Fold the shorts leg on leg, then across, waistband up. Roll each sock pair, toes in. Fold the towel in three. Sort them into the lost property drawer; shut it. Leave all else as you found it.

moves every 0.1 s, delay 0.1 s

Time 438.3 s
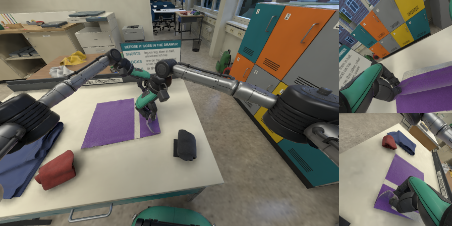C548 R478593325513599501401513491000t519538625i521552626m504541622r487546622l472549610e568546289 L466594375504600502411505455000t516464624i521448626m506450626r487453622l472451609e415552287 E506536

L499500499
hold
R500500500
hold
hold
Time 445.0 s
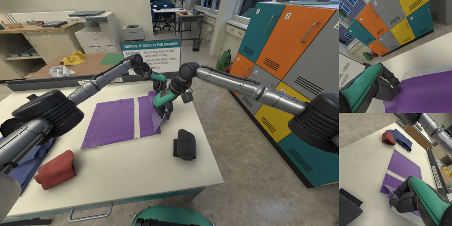C548 R494595329508600501400508497000t519538625i521552626m504541622r487546622l472549610e583548285 L486600378500600500413500451000t516464624i521448626m506450626r487453622l472451609e429553293 E506536

hold
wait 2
R497499499 L497499500
R494498499 L493498499
R489497498500499499500 L488497498500501498500
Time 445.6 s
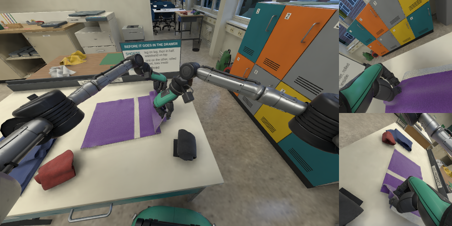C548 R493595329508600501400508497000t519538625i521552626m504541622r487546622l472549610e582548285 L485600378500600500413500451000t516464624i521448626m506450626r487453622l472451609e428553293 E506536

R486496497500499498500 L484497497501502497500
R483497496500499498500 L480498496501502497500e482500494
R482498496500498498500 L479498496501502497500
R481498496500498497500 L479498496501502497500
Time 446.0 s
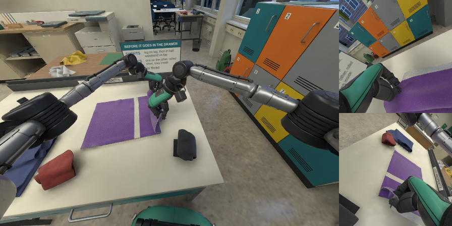C548 R489594328510600501401510496000t519538625i521552626m504541622r487546622l472549610e578547286 L480599377503600502412503453000t516464624i521448626m506450626r487453622l472451609e423553291 E506536

R480499496500498497500 L480500496501502496500
R480500496500498497500 L481500497502502496500
R480502496500498496500 L482502497502503496500
R480505495500498495500 L483503497502503496500
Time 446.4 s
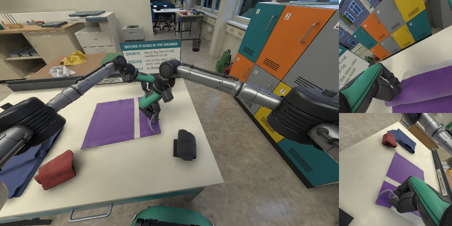C548 R480594326515599501401515492000t519538625i521552626m504541622r487546622l472549610e567546289 L471599376509600504411510456000t516464624i521448626m506450626r487453622l472451609e415555287 E506536

R480508495501497495500 L482506497501503496500
R480510496501497495500e475496502 L483507496501503496500
R481510496501497495500 L484507497501502496500
R482511496501498495500 L486507497502502496500
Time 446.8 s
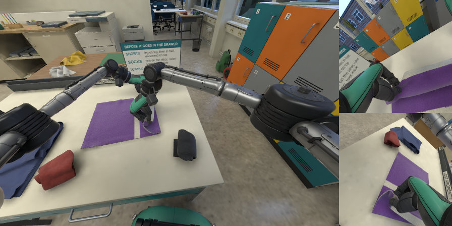C548 R472598324522598502403522489000t519538625i521552626m504541622r487546622l472549610e557545289 L464602374515599506410516460000t516464624i521448626m506450626r487453622l472451609e412558284 E506536

R483511497501498496500 L487506497502501496500
R485511497500498496500 L489506498502501497500
R488511497500498497500 L492505498501501497500
R491509498501498497500 L494504499
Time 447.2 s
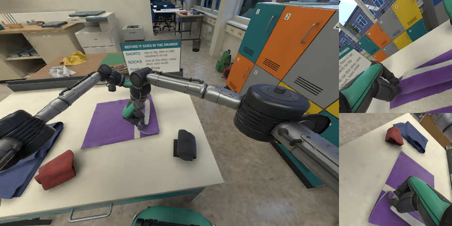C548 R465602323528596504405528486000t519538625i521552626m504541622r487546622l472549610e548546288 L459604373520598508410522462000t516464624i521448626m506449626r487453622l472451609e410560282 E506536

R494506499 L496503499500500498500
R497503499
hold
L500499500
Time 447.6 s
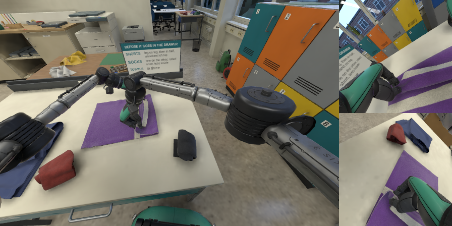C548 R463605323530595505406530485000t519538625i521552626m504541622r487546622l472549610e545546288 L458605373522597508410524462000t516464624i521448626m506449626r487453622l472451609e409561281 E506536

hold
Rt501536481m501496498r500501500l500501500 Lt504463481i497524488m499513493
Rt499522490i499489496m500507502r499509501l497509502 Lt501478491i499511496m498501498r499491502l497490502
Rt496491500i501519502m499531505r498527503l497527503 Lt499509501i500483502m498478501r498473503l497472503
R501499500499500501500t496468500i500533500m499546503r497541501l500535500 L501499500500500501500t498530500i500464500m498466499r498464500l501468501
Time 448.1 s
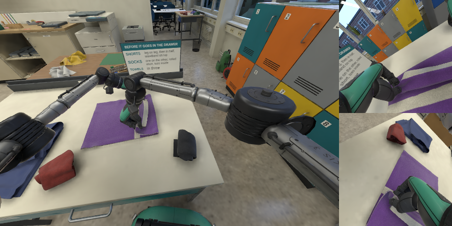C548 R463605323530595505406530485000t519539624i521554627m504545623r487552623l470555611e545546288 L458605373522597508410524462002t517464624i522447627m505447627r487447623l470445611e409561281 E506536

R501499500499500502500t496460500i499534498m500538500r501528499l503529497 L501499500500501502500t499536500i499465498m500471499r500468498l502473497
R501500500500500503500t499473499i499520497m501518498r503513498l503516496 L502499500500501502500t499525499i499479497r502483497l502487497
R502500500500500503500i500509498m501507499r502507498l502508497 L502499500499500502500t500509499i499492498m500491499r502492498l502492497
R502499500500500503500t500499500 L502499500499500502500l501493498
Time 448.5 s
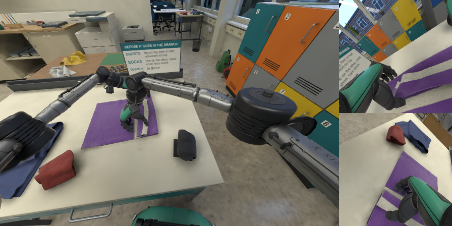C548 R464605322527596504405527485070t515504624i521588625m504588625r487586623l472588610e547547288 L458605373520598508410522463068t515496624i521411625m504415626r487411622l472416611e410560282 E506536

R501499500500500503500i500501500 L502499500499500503500i500499500l500493498
R501499500499500503500 L502500500
R502499500499500503500 L502499500500500502500
R502500500500500503500 L501499500500500502500
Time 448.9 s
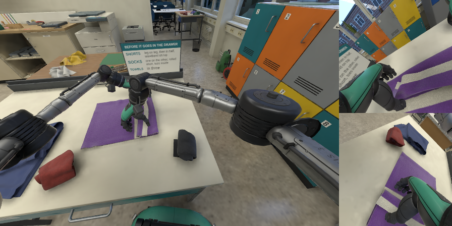C548 R464604323523597503404523484072t515504624i521590625m504591625r487591622l473589609e550549288 L459605373517598507409518462072t515497624i521410625m504410625r487409621l472408608e411560283 E506536

R501500500500500503500 L502499500500500502500l500499500
R501500500499500503500 L502500500499500502500
L501499500499500502500
R501499500500500502500 L500499500
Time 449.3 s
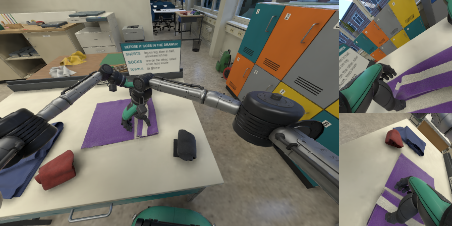C548 R464605323519598503403519484072t515504624i521590625m504591625r487591622l473589609e552550288 L459605373514599506409515462072t515497624i521410625m504410625r487409621l472409608e411559283 E506536

L501499500500500501500
hold
hold
hold
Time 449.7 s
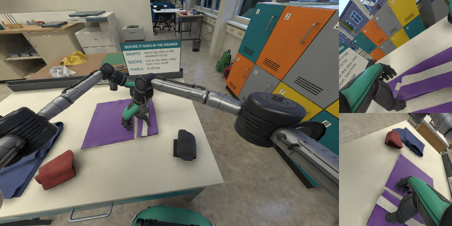C548 R464604323517598503403517484072t515504624i521590625m504591625r487591622l473589609e553550288 L459605373513599506408514462072t515497624i521410625m504410625r487409621l472409608e412559284 E506536

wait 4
R501500501500500502500 L501500497499501502500
R502499502499500504500 L503499495499501504500
R503499503499501507500 L506498493498501506500
R503499504499501510500 L507498492497500508500
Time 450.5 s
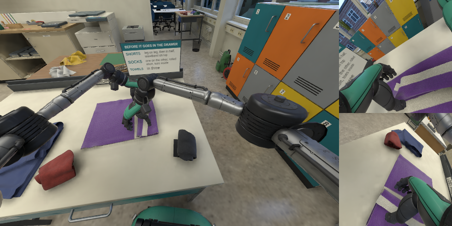C548 R465604324512599502402512484072t515504624i521590625m504591625r487591622l473589609e555551288 L460605372508600504408509463072t515497624i521410625m504410625r487409621l472409608e411558284 E506536

R504500505499502513500e518511498 L507498491496501510500
R504500506499502514500 L506499491496501511500e503489506
R503503506498502514500 L505502492496501511500
R501506506498502514500 L502505494496500510500
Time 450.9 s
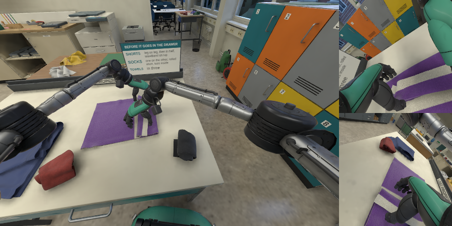C548 R465604326493600499401493487072t515504624i521590625m504591625r487591622l473589609e562557287 L462605368493600498407493464072t515497624i521410625m504410625r487409621l472409608e412554286 E506536

R498507504499502512500 L500506496496500508500
R497506502499501510500 L497505497497500507500
R495503500 L493503497
R493502499 L489501497
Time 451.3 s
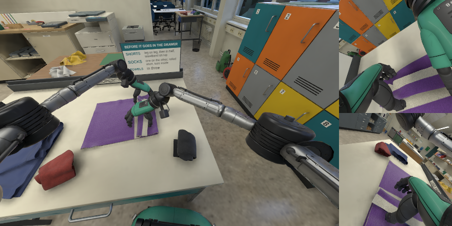C548 R464607327479598497403479489072t515504624i521590625m504591625r487591622l473589609e564563284 L461607366484598493408482464072t515497624i521410625m504410625r487409621l472409608e414553287 E506536

R490500498 L485500497
R489500498 L484500497
R489500497 L484500497
R490500498 L485500497
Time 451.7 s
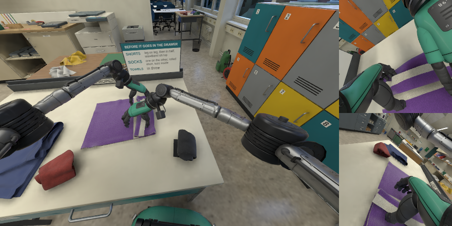C548 R460607326480598497403479489072t515503624i521590625m504591625r487591622l473589609e561563285 L455607365484598494408483464072t515497624i521410625m504410625r487409621l472409608e410553285 E506536

R490500498 L486500498
R489499498 L486500498
R488499497 L486499498
R488499497 L486499498
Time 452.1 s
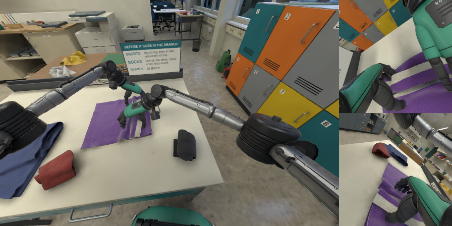C548 R456607325480598497403480488072t515503624i521590625m504591625r487591622l473589609e558563285 L450607364484598494408483464072t515497624i521410625m504410625r487409621l472409608e408553283 E506536

R489500497 L487499499
R490499497 L489500499
R492499499t500499500e496495502 L492500499
R495499499e498493503 L494500499
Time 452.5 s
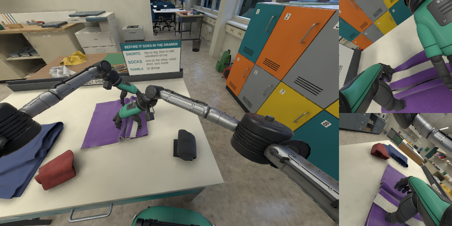C548 R451607324480598497403480489072t515503624i521590625m504591625r487591622l473589609e554562285 L444607364484598494408483464072t515497624i521410625m504410625r487409621l472409608e406553281 E506536

R497499499e500496502
Re500499500
R500500500t500501500
hold
hold
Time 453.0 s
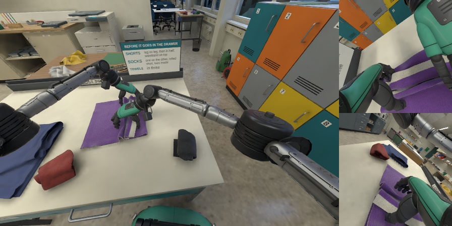C548 R450606324480598497403480489073t515503624i521590625m504591625r487591622l473589609e553560285 L443607363484598494408483464072t515497624i521410625m504410625r487409621l472409608e405553281 E506536

hold
R501500500 L502499500
R503500500 L504499501
R506500501 L508499501
R508499502 L510500501
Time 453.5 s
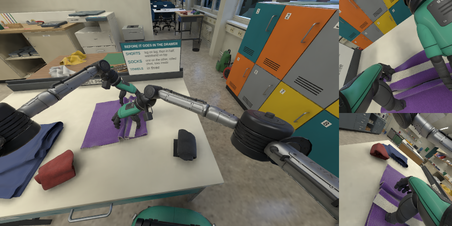C548 R451607324480598497403480489072t515503624i521590625m504591625r487591622l473589609e554561285 L445607364484598493408483464072t515497624i521410625m504410625r487409621l472409608e406553282 E506536

R510499502 L512500502
R511500502 L513500502e506497505
R511500502 L515499502
R511500502 L514499502
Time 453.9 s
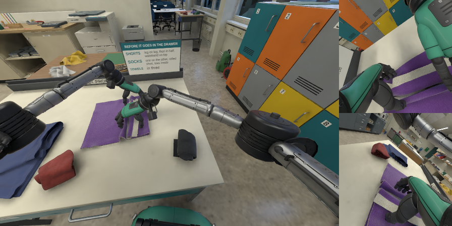C548 R455607325480598497403479489072t515504624i521590625m504591625r487591622l473589609e558561285 L450607365484598493408482464072t515497624i521410625m504410625r487409621l472409608e409553284 E506536

R512500502 L514500502
R511500502500500501500 L514500502
R511500502 L514500503
R511500502 L514500502
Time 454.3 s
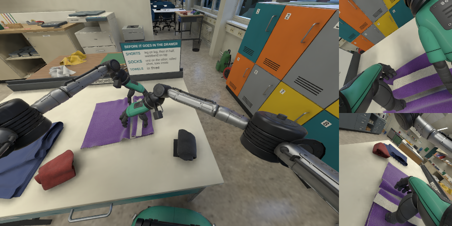C548 R460607326479598498403479489072t515504624i521590625m504591625r487591622l473589609e562562285 L455607366484598493408483464072t515497624i521410625m504410625r487409621l472409608e412553286 E506536

R511500502 L513499502
R509500502 L512499502
R506500501 L509500501i501500500
R505500501t500499500 L506500501
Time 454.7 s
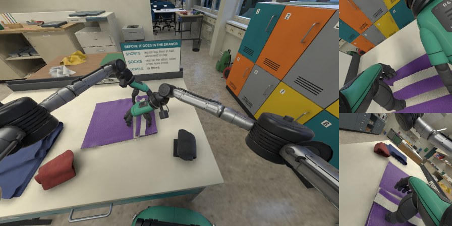C548 R463607327479598498403479489072t515504624i521590625m504591625r487591622l473589609e564563285 L461607367484598493408483464072t515497624i521410625m504410625r487409621l472409608e415553287 E506536

hold
hold
hold
R502496500501500498500 L501496498i499500500
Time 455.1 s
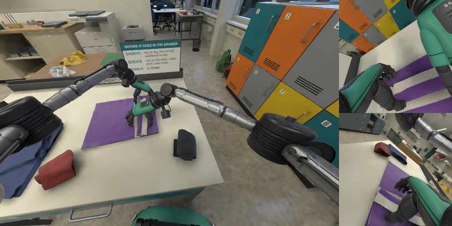C548 R464607327479598497403479489072t515503624i521590625m504591625r487591622l473589609e565563285 L462607367484598493408483464072t515497624i522410625m504410625r487409621l472409608e415553288 E506536

R504492500501500496500 L502492497501501499500
R505490500501499496500e503487504 L502490497501502499500
R505492499500499496500 L502491497501502499500
R504494500
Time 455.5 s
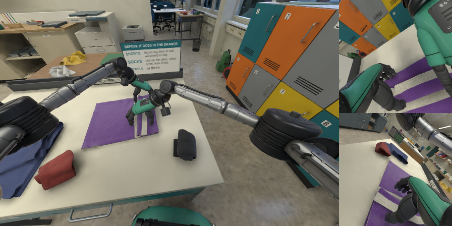C548 R466604328484599499402484488072t515503624i521590625m504591625r487591622l473589609e566558286 L463604366485599495407484466072t515497624i521410625m504410625r487409621l472409608e414553287 E506536

L500498500500501500500
R500499500
hold
Rt500503500i500496500m500497500r500498500l499499500 Lt500497500i500503500m500503500r500503500l500503501
